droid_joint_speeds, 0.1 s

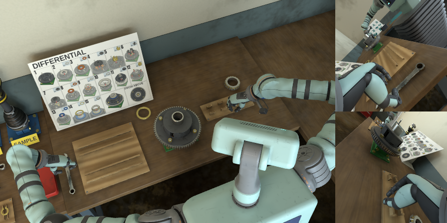R joints 66 87 -64 121 102 -45 5, 473 -229 43, 0 0 -100, 58 82 0, 0, tips 12 30 105, 13 48 106, 5 37 63. L joints 43 74 -24 63 156 -119 -55, 478 470 26, -6 -3 -100, 2 100 -3, 14, tips 14 -20 91, 14 -57 91, 5 -36 62. Torso joints 166. Base. Camera -86 269 1180, 49 -18 -85, -37 -93 -1

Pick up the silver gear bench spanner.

[0.00, 0.00, 0.00, -0.01, 0.00, 0.00, 0.00, 1.00, 0.000, 0.000, 0.000, 0.000, 0.000, 0.000, 0.000, 0.000, 0.000, 0.02, -0.03, -0.01, -0.04, -0.02, -0.01, -0.01, 0.84, 0.000, 0.000, 0.000, 0.000, 0.000, 0.000, 0.000, 0.000, 0.000, 0.000, 0.000, 0.000, 0.00]
